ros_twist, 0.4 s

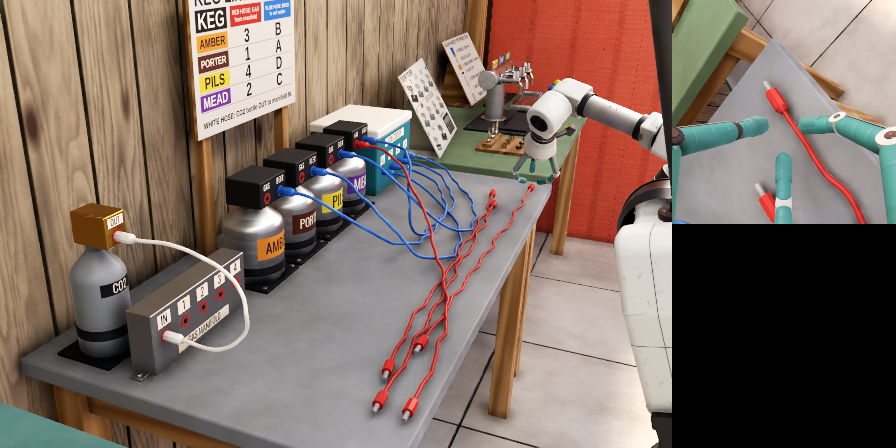R 500 -849 61, 23 -63 -74, -26 70 -67, 31, tips 0 -22 199, 18 11 200, -19 11 199. Base. Camera 35 956 643, 48 -80 -37, -86 -52 0

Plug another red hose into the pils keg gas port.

twist: {linear: {x: 0.030, y: -0.080, z: -0.062}, angular: {x: 0.00, y: 0.00, z: 0.00}}
gripper: {position: 0.031}
thumb: {thumb_x: 0.000, thumb_y: 0.000, thumb_z: 0.000}
index: {index_x: 0.000, index_y: 0.000, index_z: 0.000}
middle: {middle_x: 0.000, middle_y: 0.000, middle_z: 0.000}
cmd_vel: {linear: {x: 0.000, y: 0.000}, angular: {z: 0.000}}
